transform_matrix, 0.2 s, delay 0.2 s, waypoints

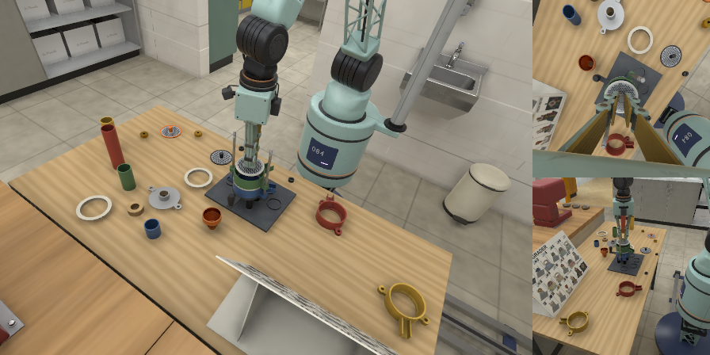R 561 -88 194, 0 0 -100, -93 -36 0, 14. Base. Camera 1130 256 774, -64 -32 -70, -54 83 11
matrix: 0.355 -0.935 -0.004 0.561 -0.935 -0.355 0.003 -0.088 -0.005 0.003 -1.000 0.194; gripper: 0.014
base: 0.000 0.000 0.000

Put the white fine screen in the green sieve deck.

matrix: 0.355 -0.935 0.000 0.562 -0.935 -0.355 -0.002 -0.089 0.001 0.001 -1.000 0.179; gripper: 0.007
